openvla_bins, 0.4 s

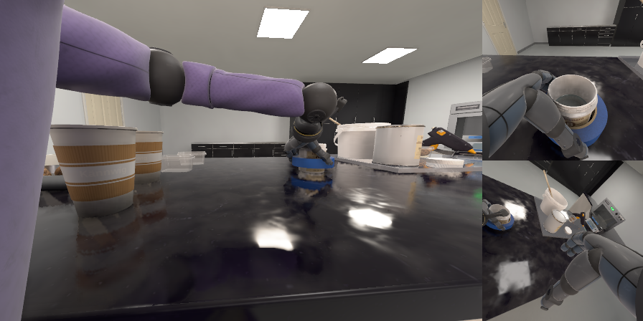R 305 -197 141, 0 99 14, 65 -11 76, 83, tips 17 -11 104, 26 92 107, 7 92 107. L 195 -3 466, 53 73 43, 50 14 -85, 83, tips 18 21 99, 26 -96 105, 7 -96 105. Camera 98, 0 -99 -14

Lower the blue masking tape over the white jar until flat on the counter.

128 128 128 128 128 128 255 128 128 128 128 128 128 128 128 128 128 139 130 128 128 128 255 128 128 128 128 128 128 128 128 128
